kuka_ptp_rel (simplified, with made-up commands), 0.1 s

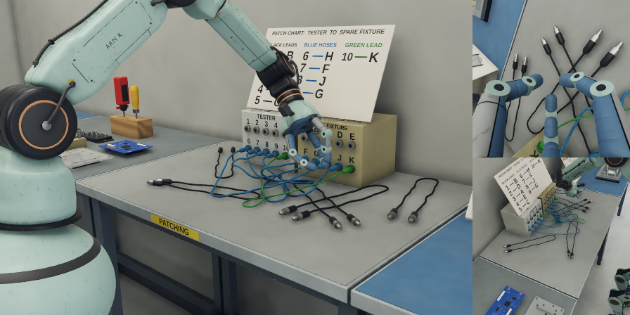R joints 4 39 84 -45 65 -62, 519 -200 106, -15 -63 -76, 6 76 -65, 27, tips 0 -21 146, 19 10 146, -19 10 147. Torso joints 272. Base. Camera -370 -846 415, 67 69 -26, 71 -70 -4

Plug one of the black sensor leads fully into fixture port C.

PTP_REL {A1 0.80, A2 4.33, A3 -5.59, A4 -0.72, A5 4.88, A6 3.58}
